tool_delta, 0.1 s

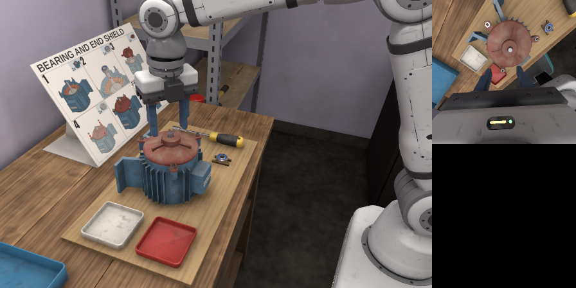R -78 380 599, 1 100 0, 87 -1 49, 55. Camera 602, 3 57 82, 100 -5 0

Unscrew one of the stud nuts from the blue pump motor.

R487497507500499553460
